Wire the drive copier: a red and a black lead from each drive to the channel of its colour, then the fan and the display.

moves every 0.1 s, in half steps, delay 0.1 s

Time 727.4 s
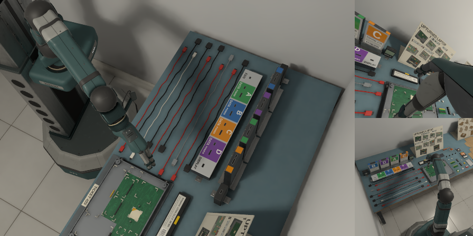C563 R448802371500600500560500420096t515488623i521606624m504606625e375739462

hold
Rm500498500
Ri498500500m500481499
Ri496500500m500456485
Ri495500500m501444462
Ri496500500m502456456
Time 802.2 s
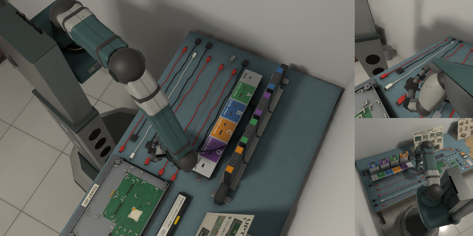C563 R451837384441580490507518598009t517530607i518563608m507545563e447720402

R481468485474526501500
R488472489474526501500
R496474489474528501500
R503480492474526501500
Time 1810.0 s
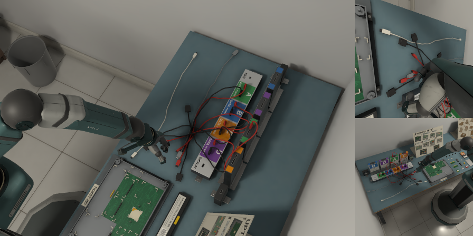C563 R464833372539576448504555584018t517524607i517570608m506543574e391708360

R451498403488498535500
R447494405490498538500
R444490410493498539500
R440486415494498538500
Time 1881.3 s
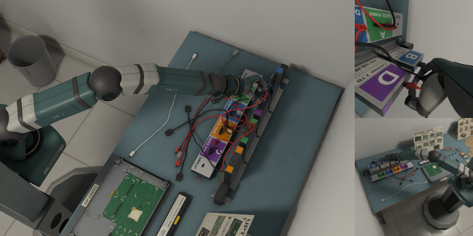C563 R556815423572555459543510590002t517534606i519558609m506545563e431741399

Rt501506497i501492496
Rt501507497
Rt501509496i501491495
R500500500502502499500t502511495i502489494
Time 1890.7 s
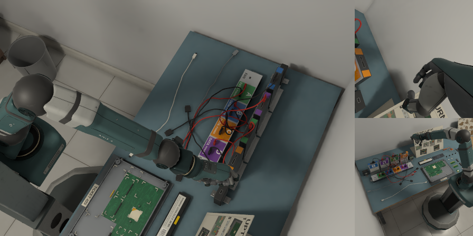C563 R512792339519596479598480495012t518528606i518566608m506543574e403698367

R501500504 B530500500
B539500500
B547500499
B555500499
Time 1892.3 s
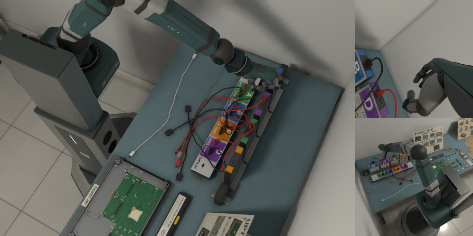C563 R553792421519596479598480495012t518528606i518566608m506543574e444698449

B519500500
B509500500
hold
hold
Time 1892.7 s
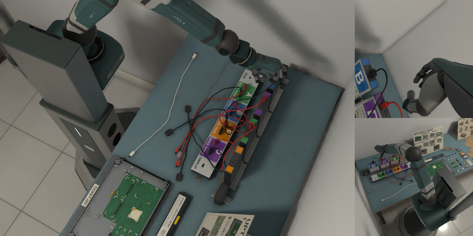C563 R556792425519596479598480494012t518528606i518566608m506543574e446698454

hold
hold
R500502500511508502500
R500504500521518505500
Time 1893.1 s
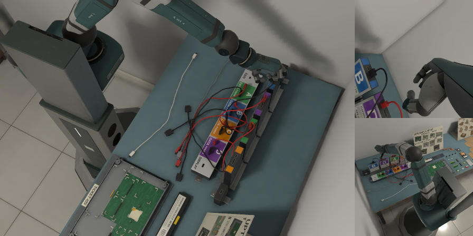C563 R556792426518597481598480492012t518528606i518566608m506543574e447698454

R502504499525522507500
R503504500525522507500
R500504500524522505500
R500504500524524505500
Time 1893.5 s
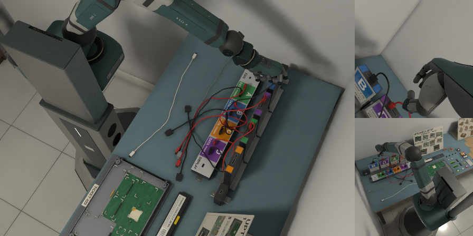C563 R556793426512599497595488473012t518528606i518566608m506543574e448699453

R500506500524524505500
R500512500522524506500
R500528500519520506500
R499544498514516505500
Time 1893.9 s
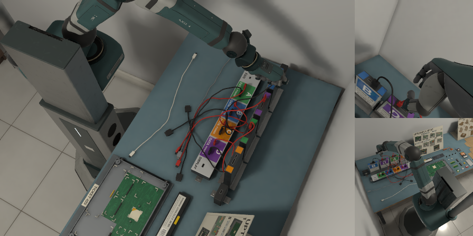C563 R555796427508599511590498456012t518528606i518566608m506543574e450701452

R499548498
R499542498
R497524500500500500500
hold
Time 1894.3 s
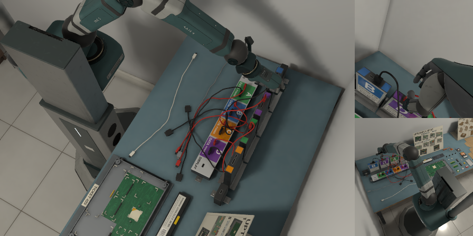C563 R555805427507599514588500452012t518528606i518566608m506543574e454704451

hold
R500500500
R500504500
R499528496
R497552492
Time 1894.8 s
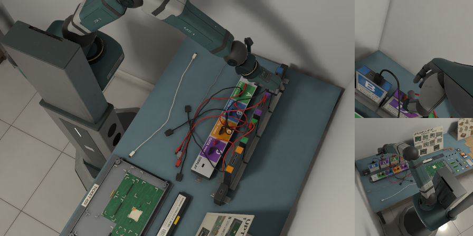C563 R555806427507599514588500452012t518528606i518566608m506543574e455705450

R497558492
R497550492497500500500
R493538490
R493530490
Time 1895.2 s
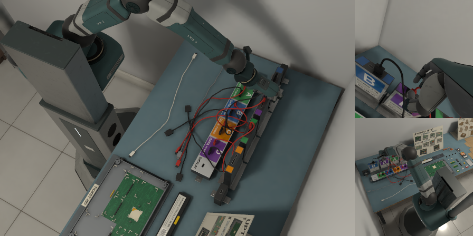C563 R554816424508599513588499453012t518528606i518566608m506543572e458710448

R495520494t500505500i500495500
R499512498
Ri500495500
Ri501495500
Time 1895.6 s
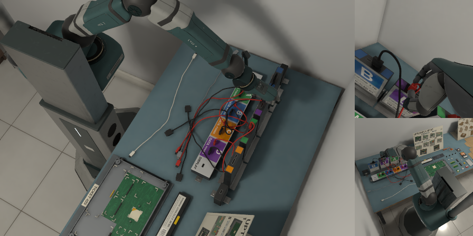C563 R554819423508599512588499452006t518531606i518562608m506543572e459711448

Rt500502500i501495500
Rt500498500i501495500
Rt500496500i500495500
Ri500495500
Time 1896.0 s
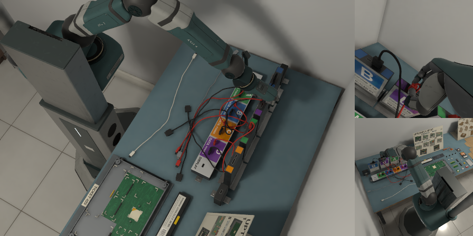C563 R554819423508599512588499452002t518532606i519556608m506543572e459711448

Rt500499500i500499500
Rt501506498i501496497m500500501
Rt501513495i502491493m500500498
Rt502518491i503485489m500500497
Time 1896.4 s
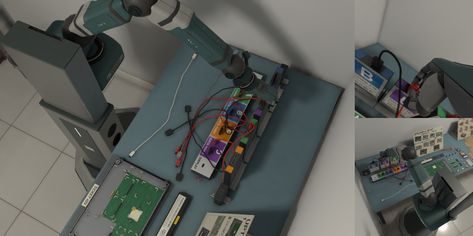C563 R554819423508599512588499452000t518534605i519554607m507543572e459711448

Rt502517491i504484489m500500497
Ri504483489m500500497
Rm500500497
R500504500t502517490i504482488m500500497
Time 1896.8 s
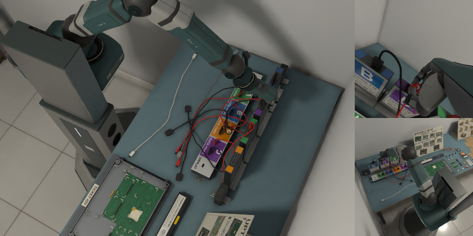C563 R554819423508599512588499452000t518536606i519554608m507544567e459711448

Rm500500497
hold
R502504499i504482487m500501498
hold
hold
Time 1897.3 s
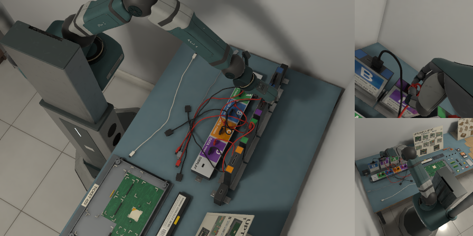C563 R554819423508599512588499452000t518535606i519554608m507545564e459711448

R502504499
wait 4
R502498499t503523486i505478483m500500499
R502492499t503524485i506477482
R502490499t503524484i506477481
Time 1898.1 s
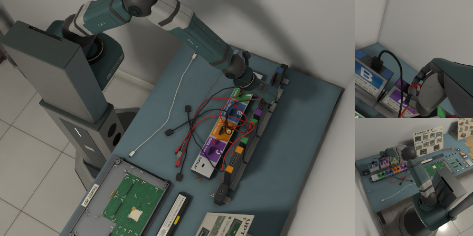C563 R554819423507599512588500452000t518535606i519553609m507545563e459711448

R502486499500500500500t503525483i506476480
R502484499
R502484499t503526482i506475478
R500486500
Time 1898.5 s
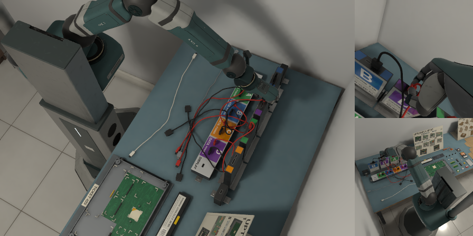C563 R554817423507599513588500452000t518535607i519553610m507545563e458710448

hold
hold
hold
hold
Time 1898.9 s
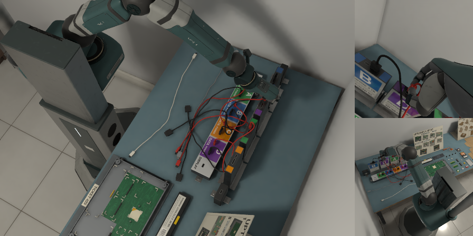C563 R555816423507599512588500452000t517535607i519553610m507545563e458710448

hold
R497502500
R497502500
hold
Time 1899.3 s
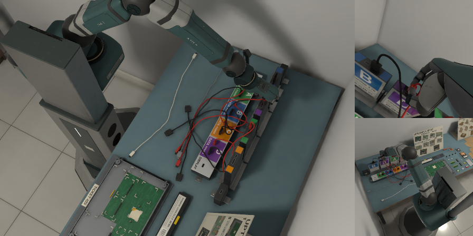C563 R554816423507599512588500452000t517535607i519553610m507545563e458709448

hold
R500494500
R500490500t504525482i506476478
Rt504525483i506477479
hold
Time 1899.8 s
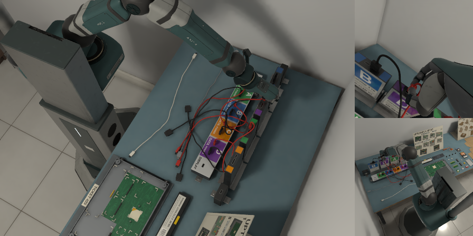C563 R554815423507599512588500452000t517535607i519553610m507545563e457709448

Rt504524484i506477480
hold
hold
hold
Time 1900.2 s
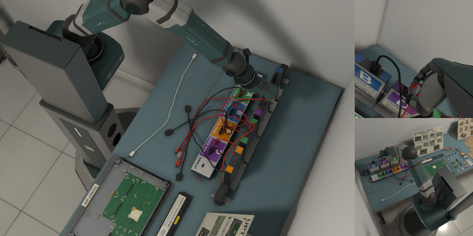C563 R554815423507599512588500452000t517535607i519553610m507545563e457709448

hold
R500498500
hold
Rt503523484
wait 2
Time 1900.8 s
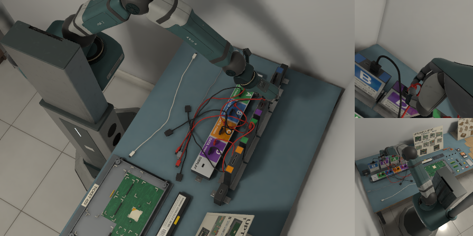C563 R554815423507599512588500452000t517535607i519553610m507545563e457709448

R500482500i506478481
R500464500
R498446501
R498436504
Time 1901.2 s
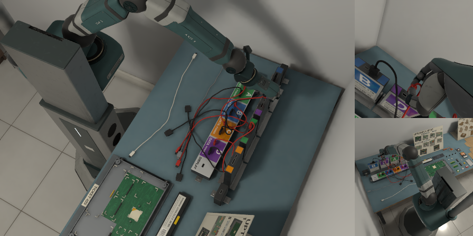C563 R554808423507599512588500452000t517535607i519553610m507545563e455706449

R502436509501504492500
R504446512503506483500
R502468509
R501490504502502496500
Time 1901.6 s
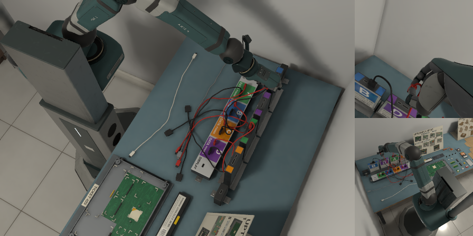C563 R555797425515598513586493450000t517535607i519553610m507545563e449701451

hold
R502502499500500500500
R500500500
B501500500
B510500500
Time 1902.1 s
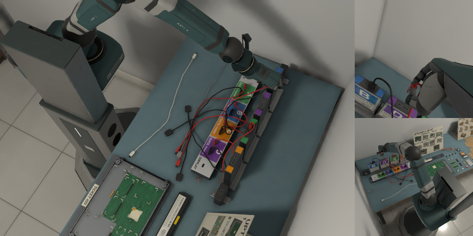C563 R555797425515598513586493449000t517535607i519553610m507545563e449701451

B525500500
B540500500
B548500500
B547500500
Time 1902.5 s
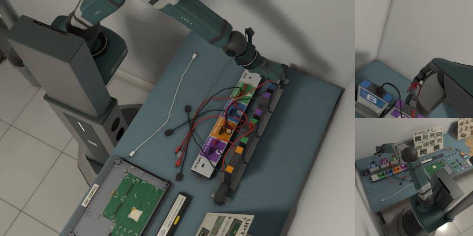C563 R560797436515598513586493449000t517535607i519553610m507545563e456701465

B539500500
B524500500
hold
hold
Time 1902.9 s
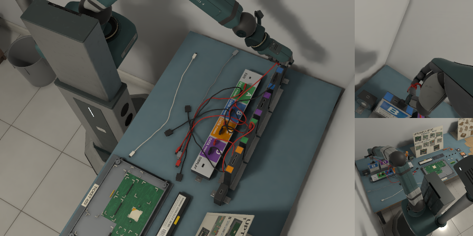C563 R567797449515598513586493450000t517535607i519553610m507545563e461701475

hold
hold
hold
hold
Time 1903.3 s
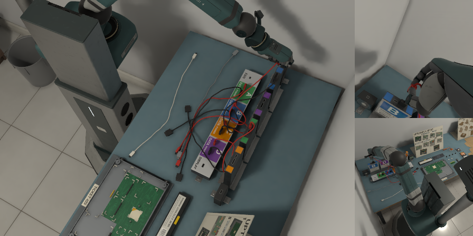C563 R567797448515598513586493449000t517535607i519553610m507545563e461701474

hold
hold
hold
hold
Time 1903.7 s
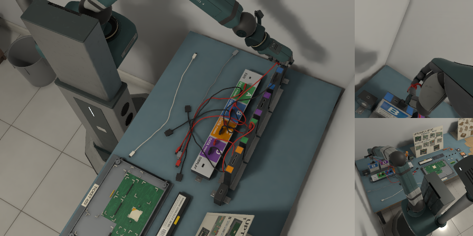C563 R567797448515598513586493449000t517535607i519553610m507545563e461701474

R507526510501500494500
R515554517502502489500
R511568512
R503566500500502497500
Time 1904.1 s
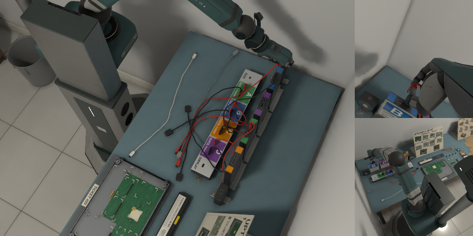C563 R569805450520597514585490449000t517535607i519553610m507545563e465704474

R495556494
R495542494
R498524497
R499508498
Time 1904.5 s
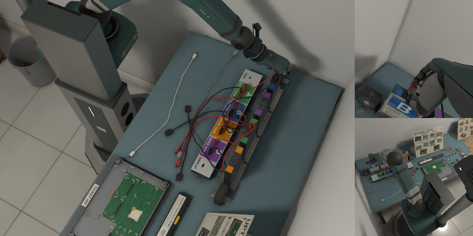C563 R568815449520597514585490448000t517535607i519553610m507545562e469709472

hold
hold
R500500500500502497500
R500502500501504494500
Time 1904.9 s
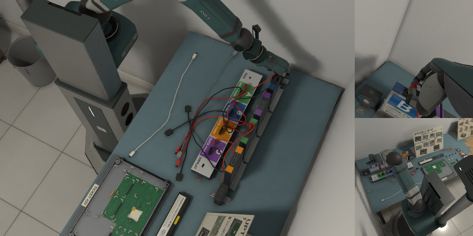C563 R568816449521597514585489448000t517535607i519553610m507545563e469709472

R500504500502504493500
R500504500501502494500
hold
R500504503
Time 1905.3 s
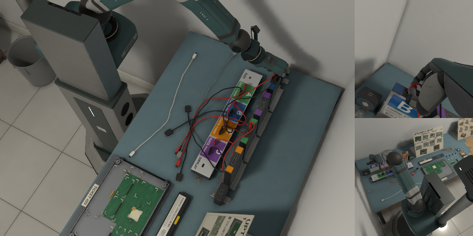C563 R568816449525596514583486446000t517535607i519553610m507545562e469709472

hold
hold
hold
hold
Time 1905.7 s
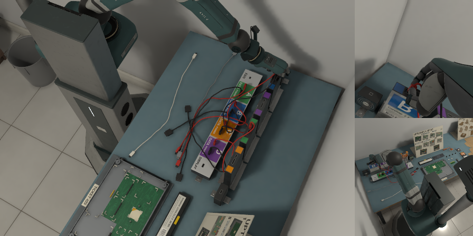C563 R568816449525596514583486447000t517535607i519553610m507545562e469709472

hold
R503504500
hold
R501504502
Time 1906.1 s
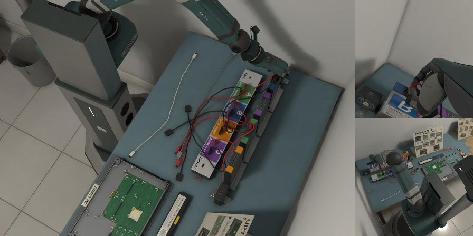C563 R568817449524596514583486447000t517535607i519553610m507545562e470709472

hold
R503504500500498500500
hold
R502504499500500500500
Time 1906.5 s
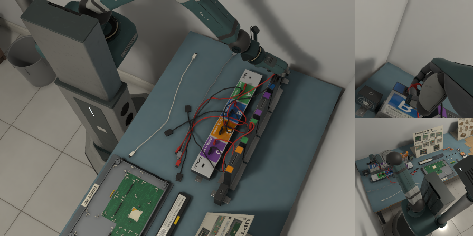C563 R568817449524596513584486447000t517535607i519553610m507545562e470709472

R502504499500500500500
hold
R501506502500498500500
hold
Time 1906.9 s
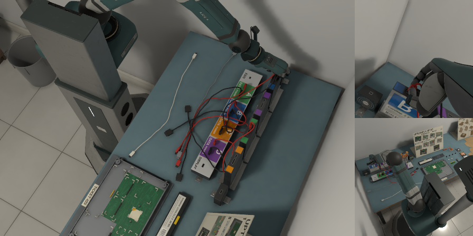C563 R568817449524596513584486448000t517535607i519553610m507545562e470709472

R501508502500498500500
hold
R501508502500500500500
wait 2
Rt505527480i507474475
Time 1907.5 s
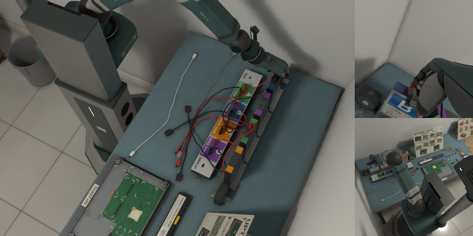C563 R568817449524596513584486448000t517535607i519553610m507545562e470709472

Rt505528479i507474474
R501510502
R501512502t505529479
hold
R503514500
hold
R501516502
R501518502498498501500
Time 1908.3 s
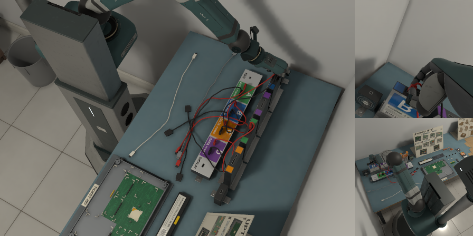C563 R568817449524596513584486448000t517535607i519553610m507545562e470709472

hold
R503520500
hold
R501520502
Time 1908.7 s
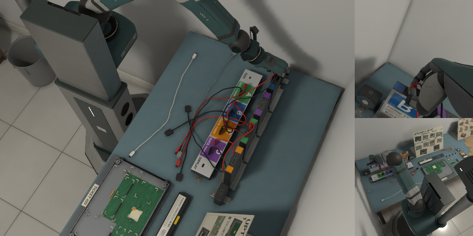C563 R568817449524596512585485449000t517535607i519553610m507545562e470710472

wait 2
R501516502
R501512502
R501510502
R501506502
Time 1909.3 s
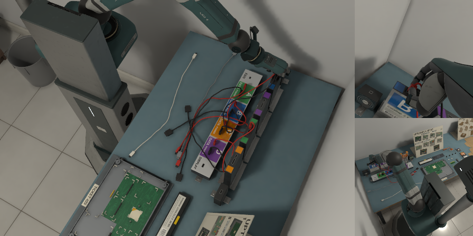C563 R568817449524596512585486449000t517535607i519553610m507545562e470709472

R501504502
R501502502
R501502502500500497500
hold
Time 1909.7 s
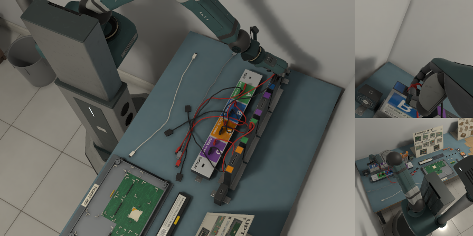C563 R568817449524596512585485449000t517535607i519553610m507545562e470709472

R501502502499500498500
hold
R503504500
hold
R503506500
